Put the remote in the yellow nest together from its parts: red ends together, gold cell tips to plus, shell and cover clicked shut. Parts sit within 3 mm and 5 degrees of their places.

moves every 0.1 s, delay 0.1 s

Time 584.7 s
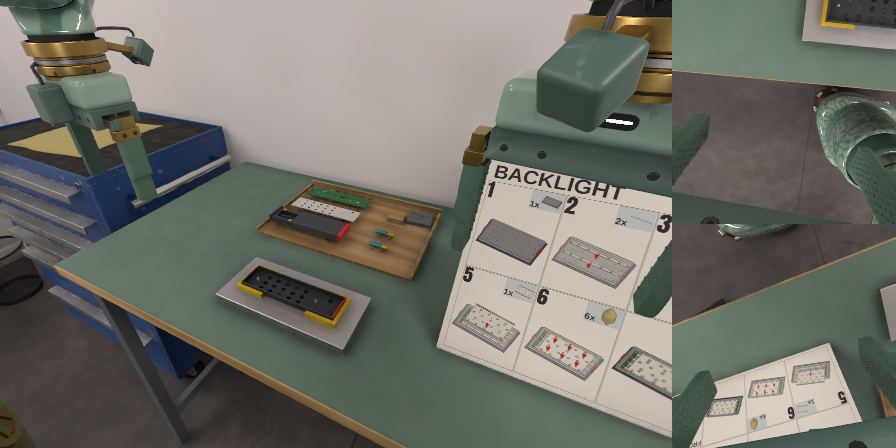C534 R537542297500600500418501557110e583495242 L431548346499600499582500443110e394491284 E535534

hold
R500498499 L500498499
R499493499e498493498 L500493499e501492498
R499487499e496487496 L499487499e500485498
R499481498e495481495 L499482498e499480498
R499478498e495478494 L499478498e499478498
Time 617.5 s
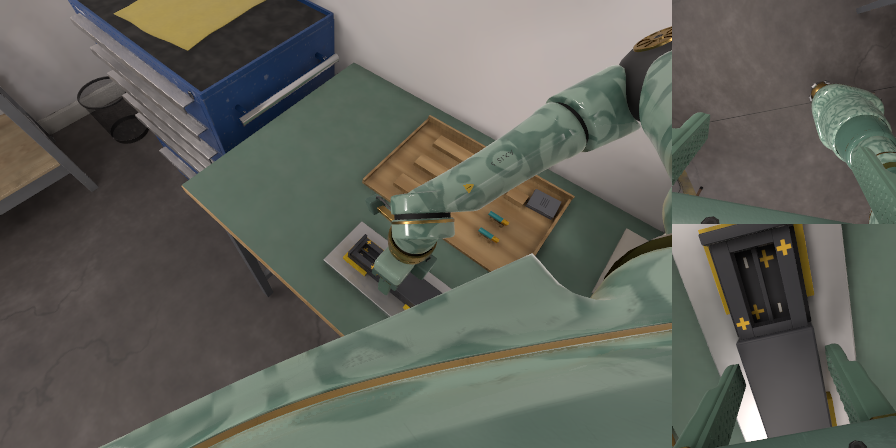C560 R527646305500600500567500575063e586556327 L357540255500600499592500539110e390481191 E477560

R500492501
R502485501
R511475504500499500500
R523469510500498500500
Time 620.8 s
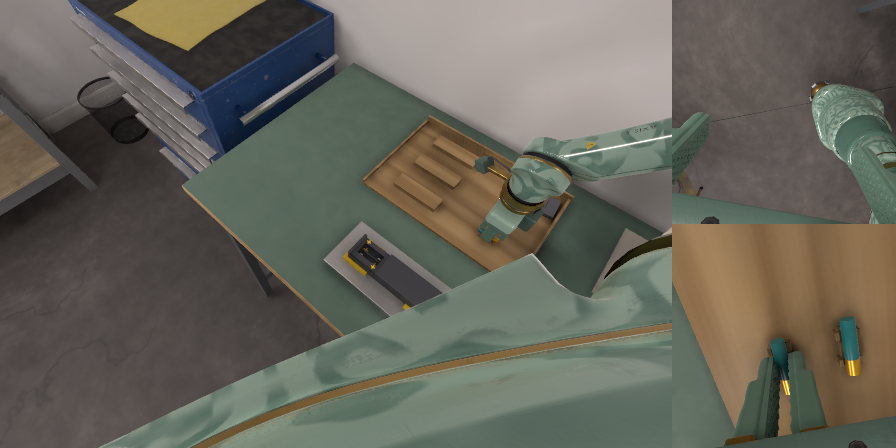C560 R577651330501600500568499574009e619543303 L357540255500600499592500539110e390481191 E477560

R500501500500500500497
R500495500500500500505
R500487499
R496472498
R488462496
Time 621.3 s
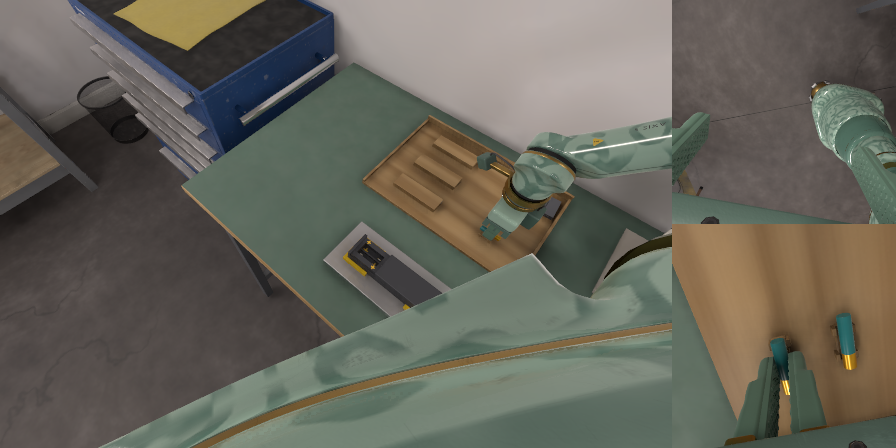C560 R577647329501600500568499574009e620542301 L357540255500600499592500539110e389481190 E477560

R471464492
R455473489500499500500
R444484487
R441492486
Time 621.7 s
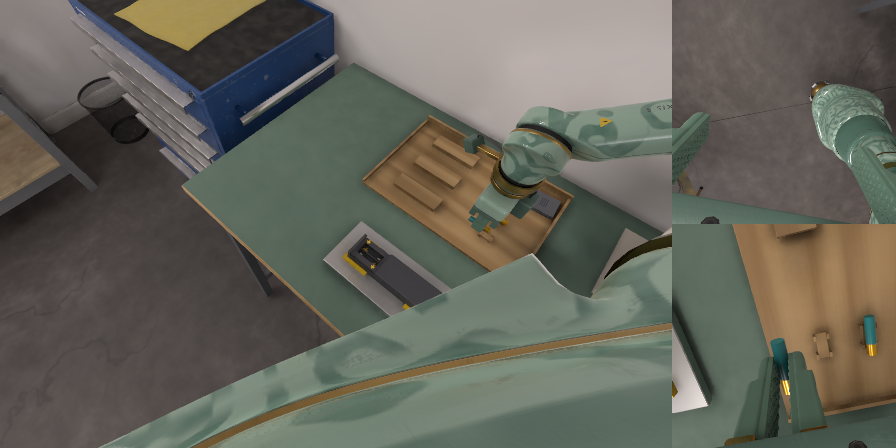C560 R563633326501600501567499574009e620540300 L357540255500600499592500539110e389481191 E477560

R441497486
R441499485
R441501485
R442503485
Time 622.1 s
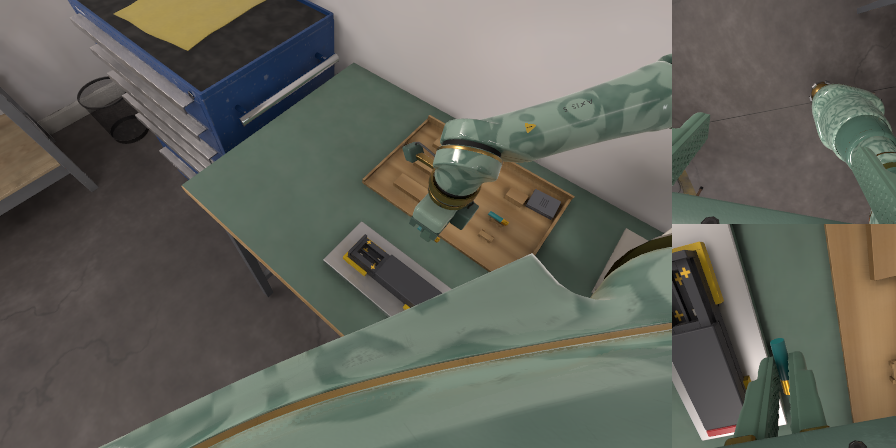C560 R538632320501600501567499574009e605545317 L357540255500600499592500539110e389481191 E477560

R446506487
R454509488
R470511492500499501500
R484510496
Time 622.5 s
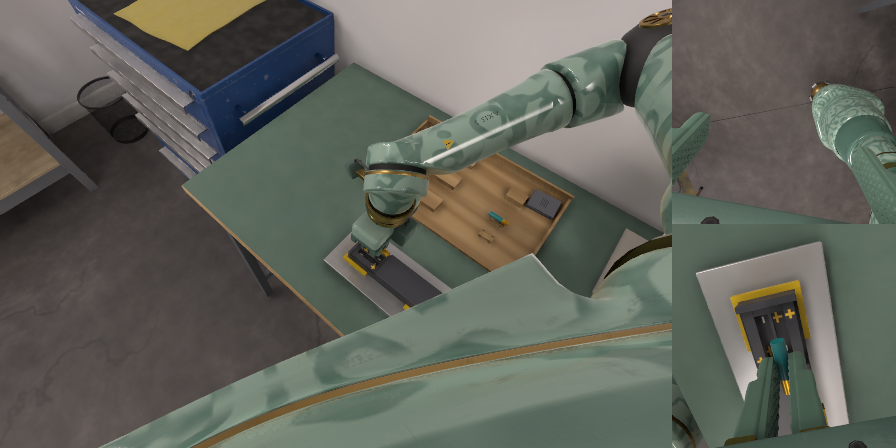C560 R517635315501600500567499574009e584553329 L357540255500600499592500539110e390481190 E477560

R495506498
hold
R501500500
hold
hold
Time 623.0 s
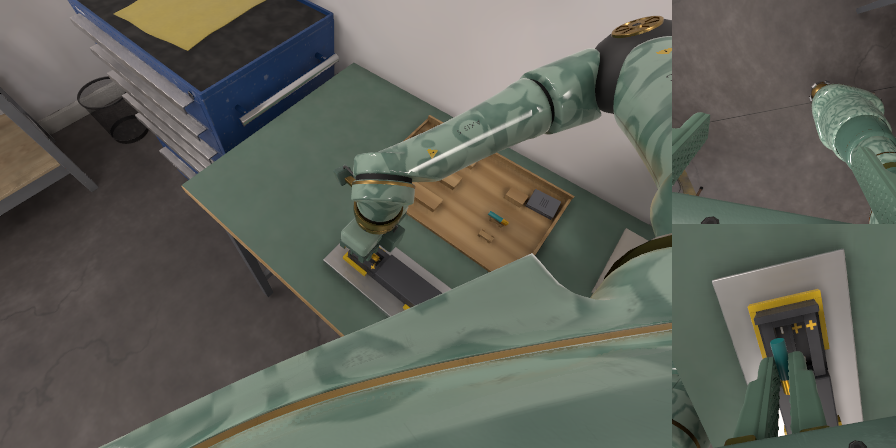C560 R514638314500600501566500575009e579556330 L357540255500600499592500539110e390481191 E477560

R501504501
R501509501499501500500
R501510501
R501509501
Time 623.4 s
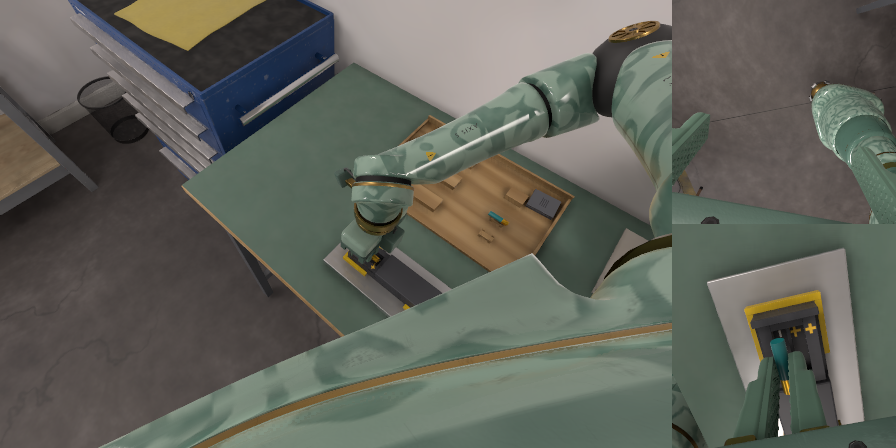C560 R514640314500600500567500574009e579557330 L357540255500600499592500539110e390481191 E477560

R500507500
R500506500
R500503500
hold
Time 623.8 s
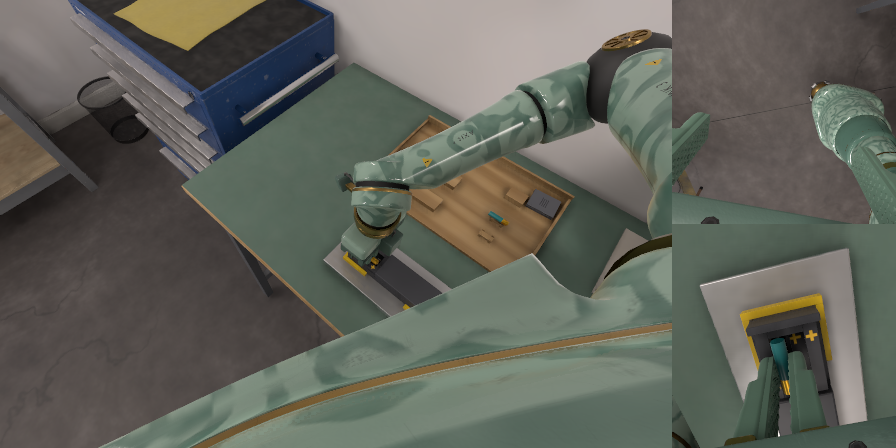C560 R514643315500600499567500574009e579558330 L357540255500600499592500539110e390481191 E477560

hold
R500500500500500500510
R500500500500500500507
hold
hold
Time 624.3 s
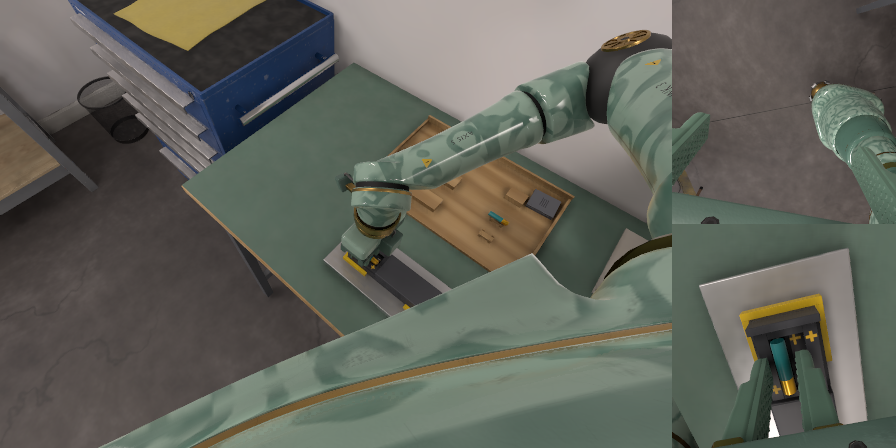C560 R514643315500600500567500574018e579559330 L357540255500600499592500539110e390481191 E477560

R500497499
R501492499
R501491500
hold
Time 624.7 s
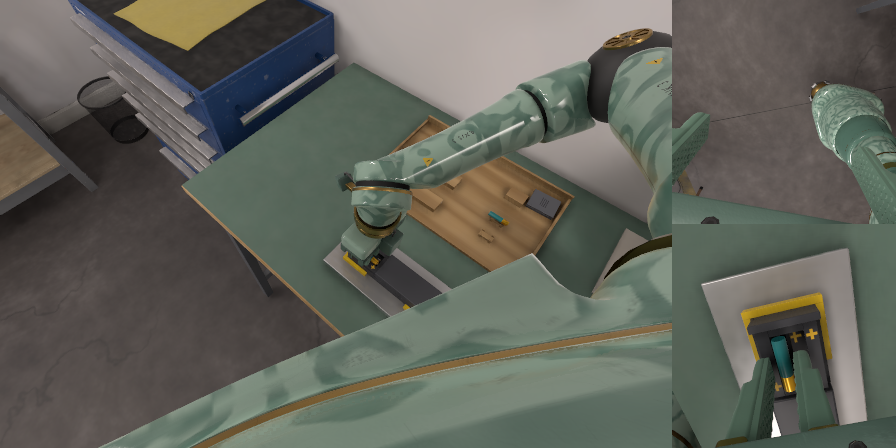C560 R514642314500600500567500574016e579558330 L357540255500600499592500539110e390481190 E477560

hold
R500500499500500500484
hold
hold
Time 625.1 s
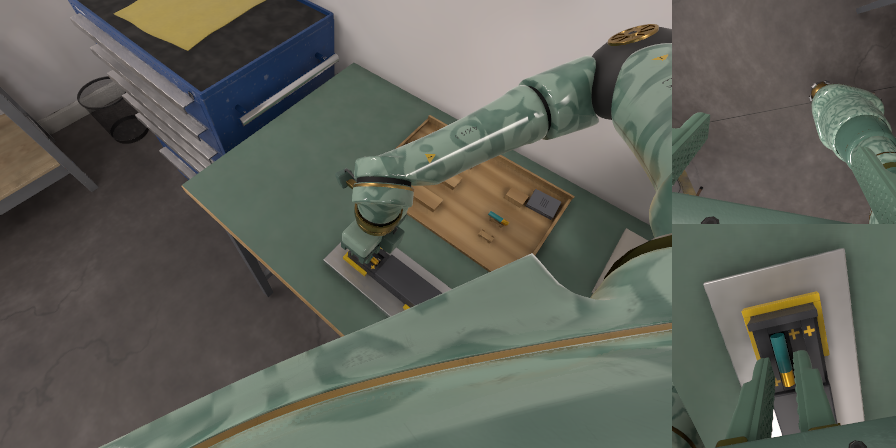C560 R515641314500600500567500574011e579557330 L357540255500600499592500539110e390481190 E477560

hold
R500501500
R500504500
R500507500
R501508500
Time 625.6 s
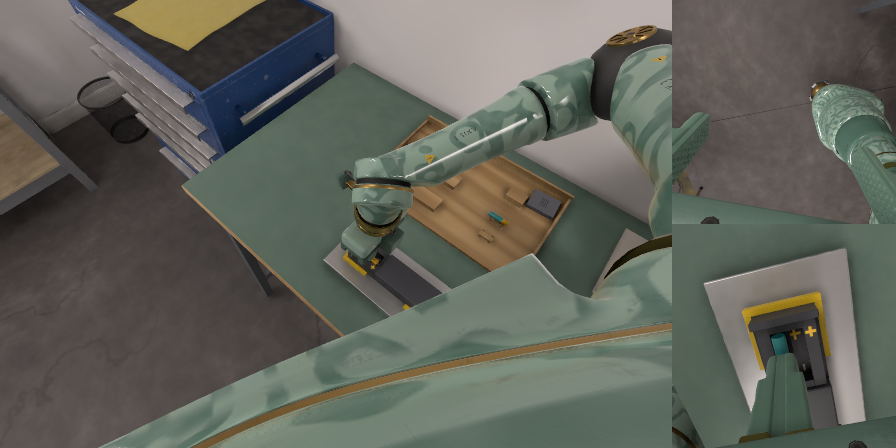C560 R514642314500600500567500574000e579558330 L357540255500600499592500539110e390481190 E477560

R501511500e496503500
R501511500
R501510500
hold
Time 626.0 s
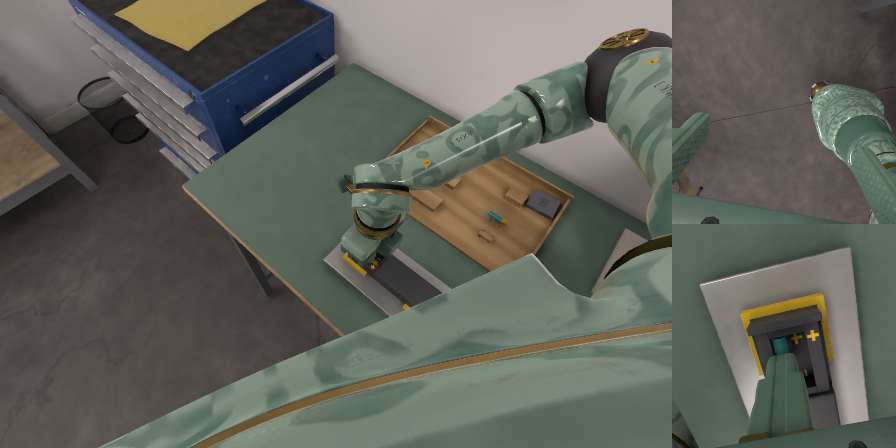C560 R514644315500600500567500574000e578558330 L357540255500600499592500539110e389481191 E477560

hold
hold
R501504501
R501499501
R501491500
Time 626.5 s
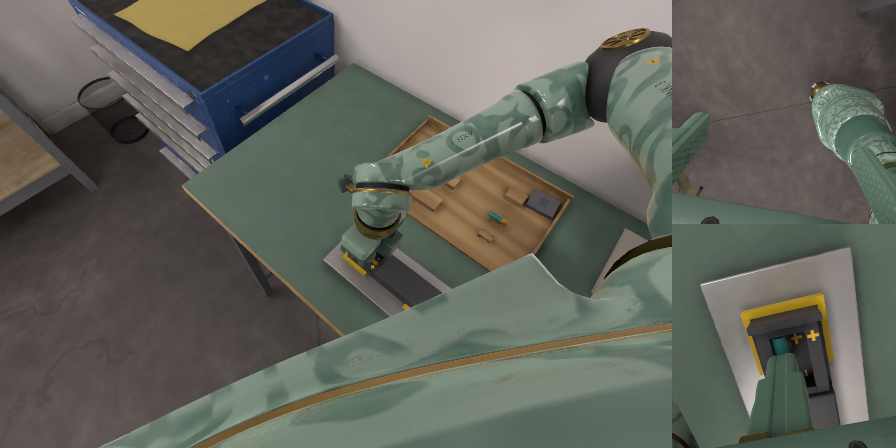C560 R514644315500600499567501574000e578558330 L357540255500600499592500539110e389481191 E477560

R503483501
R515477505
R531475511
R547482517
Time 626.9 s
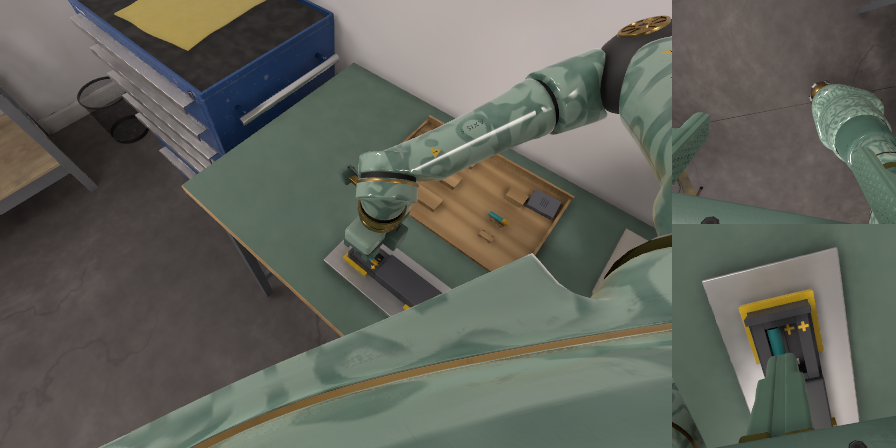C560 R517638315500600500567500574000e582554330 L357540255500600499592500539110e390481191 E477560

R557490520
R561496521
R561498521500500499524
R561500521
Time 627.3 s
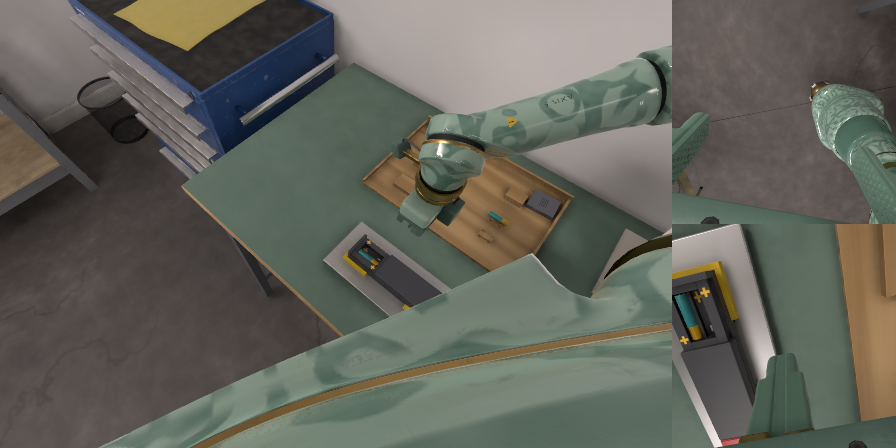C560 R539632323500600500567501574000e604546318 L357540255500600499592500539110e389481190 E477560

R561500521
R561502521
R560506521
R555513519
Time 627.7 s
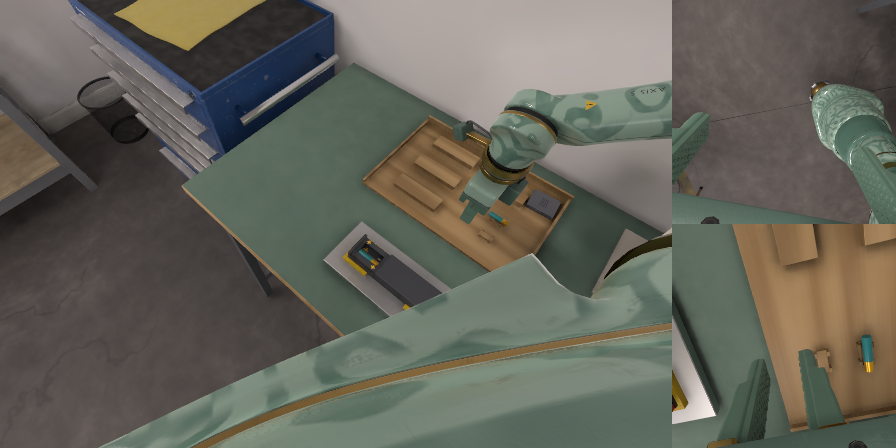C560 R565633332500600500567500574024e619541302 L357540255500600499592500539110e389481191 E477560

R546519516
R529520510
R513517505
R503509502
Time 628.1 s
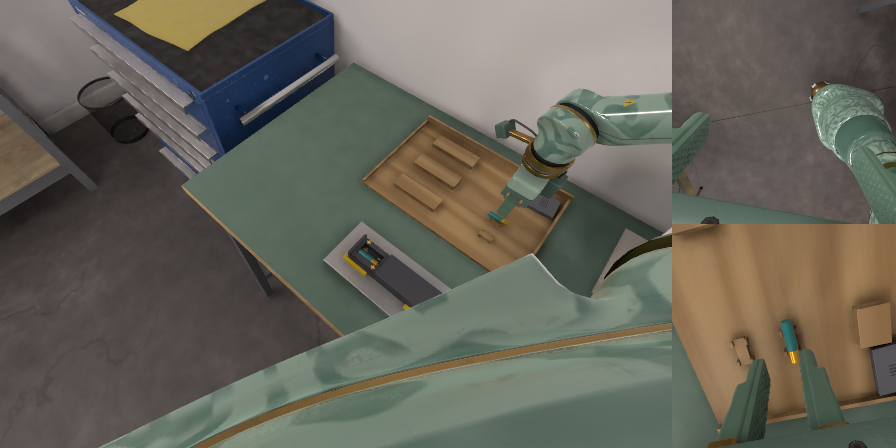C560 R584640339500600499567500574024e622540297 L357540255500600499592500539110e389481190 E477560

hold
hold
R500500499
R500501499500500500491
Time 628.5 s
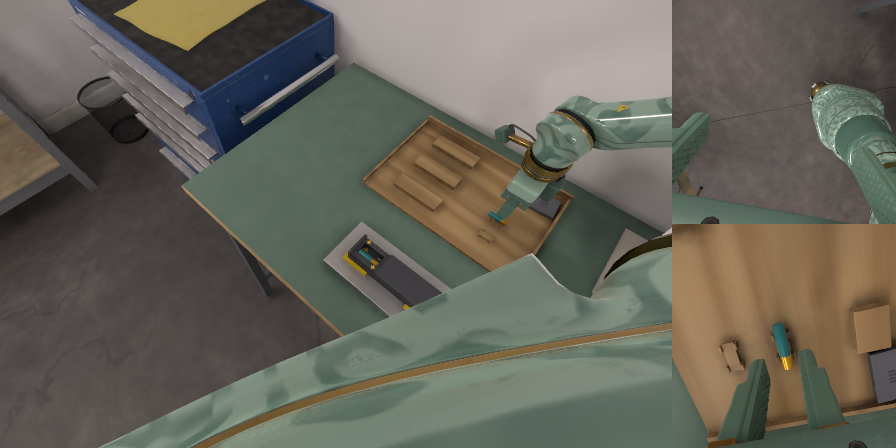C560 R585642340501600500567500574024e622541298 L357540255500600499592500539110e390481191 E477560

R500506499500501501500
R499511500501502501500
R499513500
R500512500
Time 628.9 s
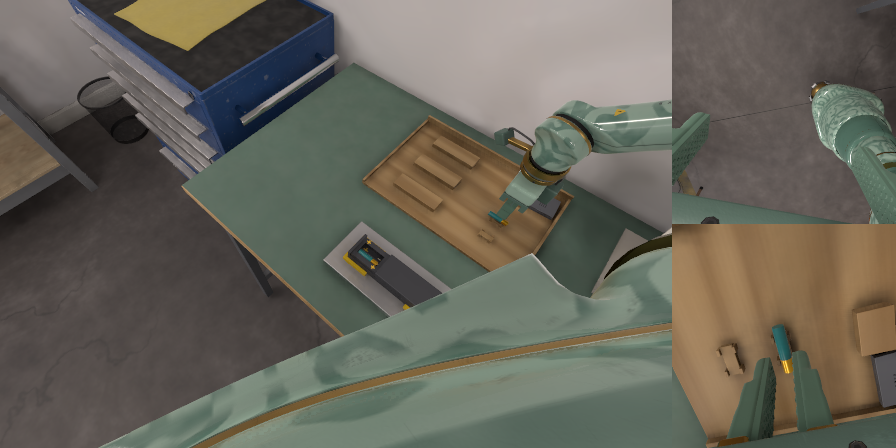C560 R585645339500600500568500573015e621541299 L357540255500600499592500539110e389481191 E477560

R500511500
R500509499
R500508500
R500506500
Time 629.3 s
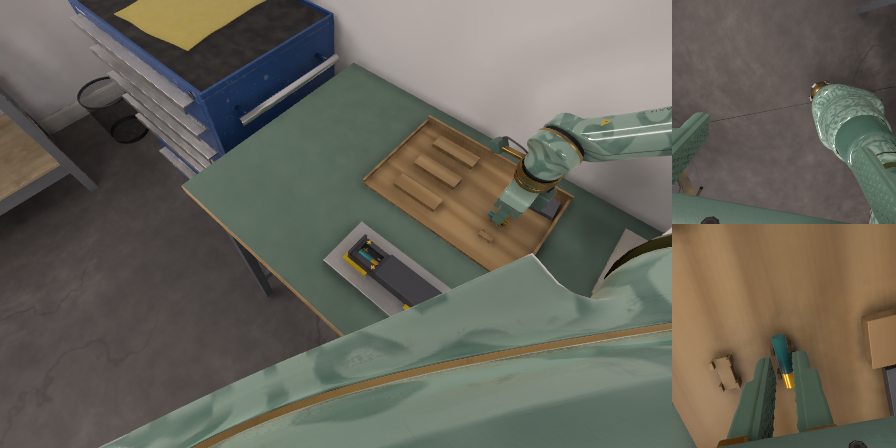C560 R585649339500600500568500573015e619543301 L357540255500600499592500539110e389481190 E477560

R500504500
R500501500500500500493
hold
hold
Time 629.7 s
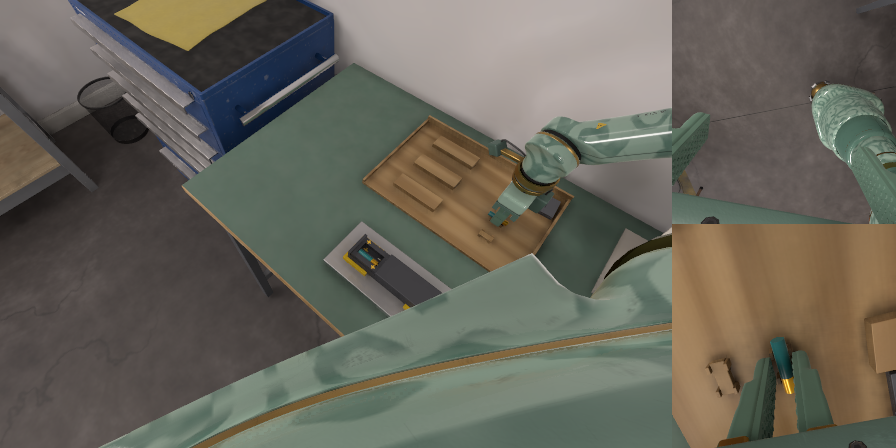C560 R585651339500600500568500573010e619544302 L357540255500600499592500539110e390481191 E477560

hold
R500500500500500500497
R500494500500500500505
R500485500500499500500
R497473498500491500500
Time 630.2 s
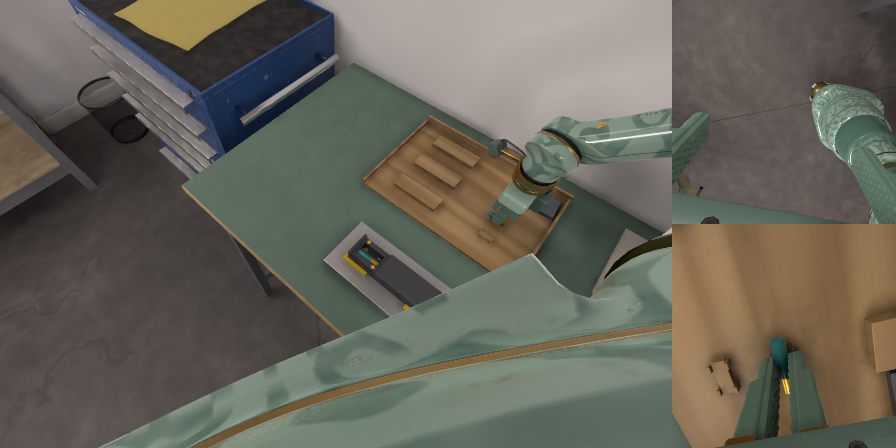C560 R585650339500600500568500573009e619543302 L357540255500600499592500539110e389481190 E477560

R492466496500481500500
R484469494500470500500
R477478493500463500500
R473486492500460499500
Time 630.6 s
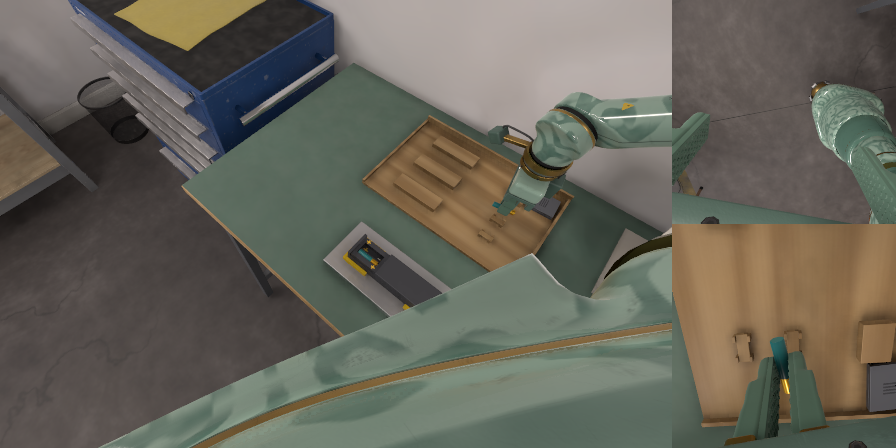C560 R581638338500600501547499588009e622540297 L357540255500600499592500539110e389481191 E477560

R470490491499460499500
R469493489499460500500
R469495489500460500500e490501517
R469497490500460500500
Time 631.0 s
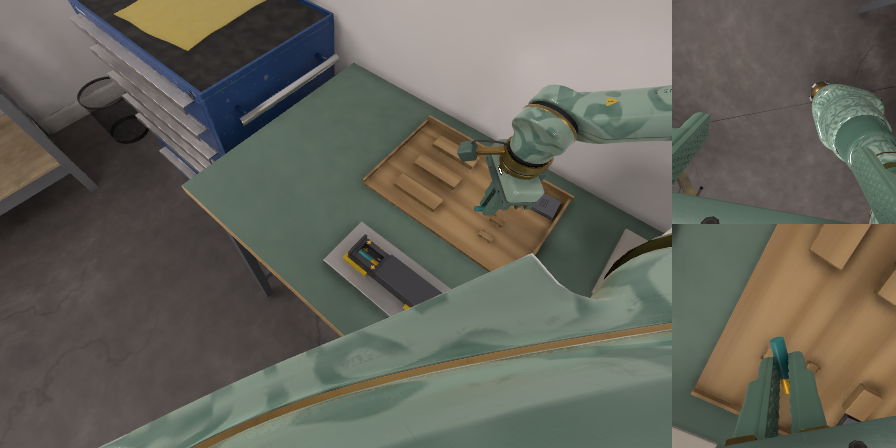C560 R569633334500600500490500599009e621540300 L357540255500600499592500539110e389481190 E477560

R469498490500460500500
R469500489499460500500
R469500490500460500500
R469499489500460500500
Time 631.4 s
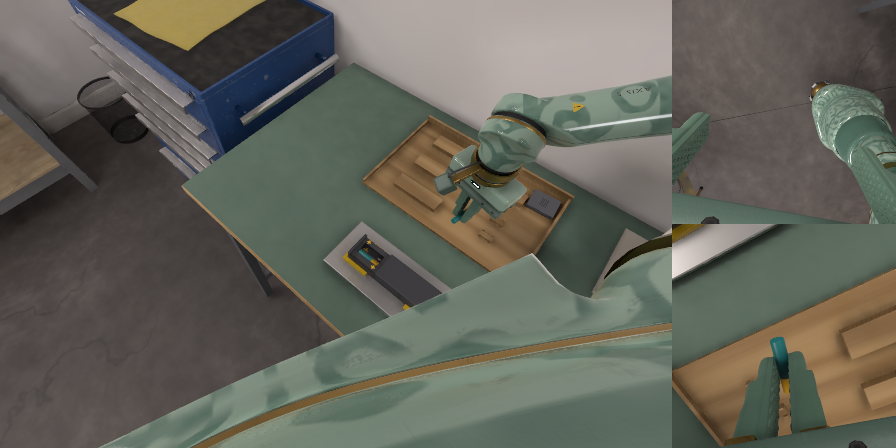C560 R556632330500600500436500577009e615541308 L357540255500600499592500539110e390481190 E477560

R469499489500461500500
R468500490500461500500e475500524
R469501490500460500500e471498525
R469500490500460500500
